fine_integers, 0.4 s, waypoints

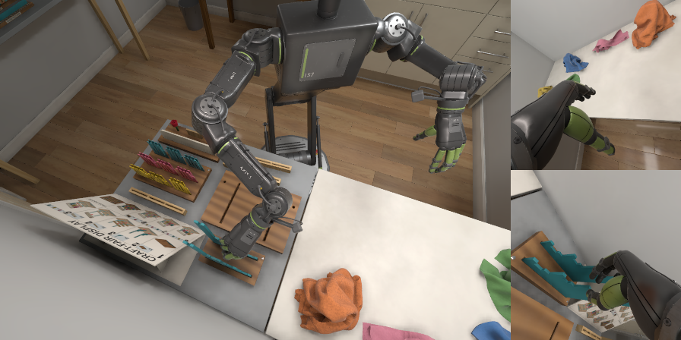R 607 -379 149, -24 -52 -82, 87 -49 6, 19, tips 15 30 124, 24 64 125, 6 64 125, -10 40 66, -21 39 59. L 435 250 235, 0 0 -100, -100 0 0, 96, tips 15 12 123, 21 -106 124, 4 -106 125, -13 -107 122, -28 -104 102. Base. Camera 755 -299 876, -47 3 -88, 13 99 -3
60711,-37872,14877,23442,13483,-6910,1895,1529,3022,12370,2358,6406,12471,574,6429,12500,-989,4018,6608,-2125,3944,5927,43538,25013,23493,22205,-22195,-23,9600,1503,1197,12309,2111,-10565,12424,398,-10618,12530,-1256,-10691,12154,-2816,-10436,10223,0,0,0

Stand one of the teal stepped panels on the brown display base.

59891,-40113,11013,23400,13384,-6851,2218,1509,2800,12431,2364,6553,12585,554,6545,12534,-996,4005,6693,-2100,3955,5967,43485,24998,23526,22208,-22204,-8,9600,1502,1196,12309,2112,-10565,12424,398,-10618,12530,-1257,-10691,12154,-2817,-10435,10223,-14,-21,-2
